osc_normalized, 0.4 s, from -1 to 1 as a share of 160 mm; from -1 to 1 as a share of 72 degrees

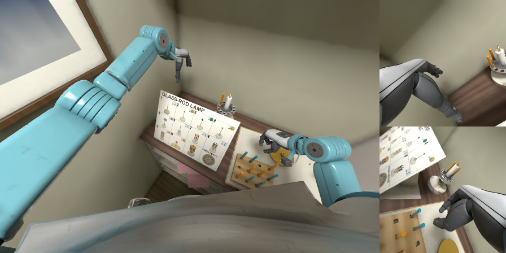R 297 -365 194, 0 1 -100, 100 8 0, 8, tips 15 30 124, 15 63 126, 7 44 74. L 656 -57 355, 10 -11 -99, -80 58 -15, 96, tips 15 12 123, 21 -106 124, 4 -106 125. Base. Camera 100 -10 701, 57 -8 -82, -14 -99 0

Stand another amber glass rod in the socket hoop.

[-0.283, 0.075, -0.273, 0.000, 0.000, 0.000, 0.83, 0.000, 0.000, 0.000, 0.000, 0.000, 0.000, 0.000, 0.000, 0.000, 0.000, 0.000, 0.000, 0.000, 0.000, 0.000, -1.00, 0.000, 0.000, 0.000, 0.000, 0.000, 0.000, 0.000, 0.000, 0.000, 0.000, 0.000, 0.000]
